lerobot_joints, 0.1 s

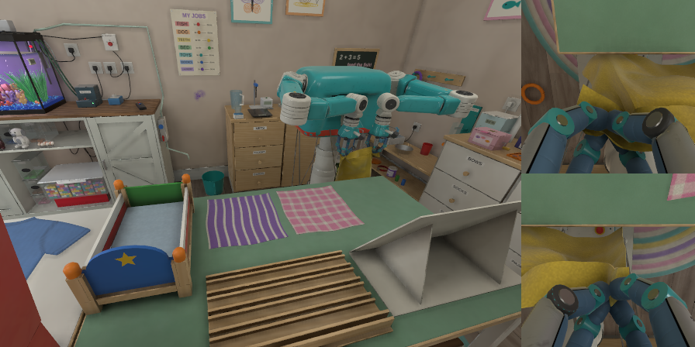R joints 81 38 -75 132 -96 89 65, 280 -89 119, 0 0 -100, -72 -70 0, 3, tips 0 -6 124, 10 0 123, 0 10 123, -6 0 123. L joints 82 33 -74 128 -97 90 65, 282 61 117, 1 0 -100, 70 -71 1, 0, tips 0 6 121, 8 0 121, 0 -7 124, -9 0 122. Torso joints 393. Base. Camera 1100 -691 546, -84 23 -50, 25 97 3
{"right_j1.pos": 81.4, "right_j2.pos": 38.2, "right_j3.pos": -74.5, "right_j4.pos": 131.9, "right_j5.pos": -96.0, "right_j6.pos": 89.2, "right_j7.pos": 65.2, "right_grip.pos": 2, "right_thumb_x.pos": 0.0, "right_thumb_y.pos": -6.3, "right_thumb_z.pos": 123.5, "right_index_x.pos": 9.8, "right_index_y.pos": 0.0, "right_index_z.pos": 123.5, "right_middle_x.pos": 0.0, "right_middle_y.pos": 9.6, "right_middle_z.pos": 123.3, "right_ring_x.pos": -6.5, "right_ring_y.pos": 0.0, "right_ring_z.pos": 123.0, "left_j1.pos": 81.8, "left_j2.pos": 32.6, "left_j3.pos": -74.2, "left_j4.pos": 127.7, "left_j5.pos": -96.9, "left_j6.pos": 90.3, "left_j7.pos": 65.2, "left_grip.pos": 0, "left_thumb_x.pos": 0.0, "left_thumb_y.pos": 5.8, "left_thumb_z.pos": 121.0, "left_index_x.pos": 7.5, "left_index_y.pos": 0.0, "left_index_z.pos": 121.0, "left_middle_x.pos": 0.0, "left_middle_y.pos": -7.1, "left_middle_z.pos": 123.8, "left_ring_x.pos": -9.3, "left_ring_y.pos": 0.0, "left_ring_z.pos": 122.4, "t1.pos": 393.0, "forward.pos": 0.0, "left.pos": 0.0, "turn_left.pos": 0.0}

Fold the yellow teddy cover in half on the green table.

{"right_j1.pos": 79.3, "right_j2.pos": 38.4, "right_j3.pos": -76.6, "right_j4.pos": 128.3, "right_j5.pos": -99.2, "right_j6.pos": 87.7, "right_j7.pos": 61.1, "right_grip.pos": 0, "right_thumb_x.pos": 0.0, "right_thumb_y.pos": 30.2, "right_thumb_z.pos": 86.0, "right_index_x.pos": -35.0, "right_index_y.pos": 0.0, "right_index_z.pos": 67.0, "right_middle_x.pos": 0.0, "right_middle_y.pos": -34.0, "right_middle_z.pos": 67.9, "right_ring_x.pos": 34.7, "right_ring_y.pos": 0.0, "right_ring_z.pos": 67.7, "left_j1.pos": 79.7, "left_j2.pos": 33.0, "left_j3.pos": -76.1, "left_j4.pos": 124.1, "left_j5.pos": -99.7, "left_j6.pos": 88.7, "left_j7.pos": 60.8, "left_grip.pos": 0, "left_thumb_x.pos": 0.0, "left_thumb_y.pos": -25.2, "left_thumb_z.pos": 90.0, "left_index_x.pos": -32.3, "left_index_y.pos": 0.0, "left_index_z.pos": 72.1, "left_middle_x.pos": 0.0, "left_middle_y.pos": 36.9, "left_middle_z.pos": 65.9, "left_ring_x.pos": 33.2, "left_ring_y.pos": 0.0, "left_ring_z.pos": 69.6, "t1.pos": 393.0, "forward.pos": 0.0, "left.pos": 0.0, "turn_left.pos": 0.0}
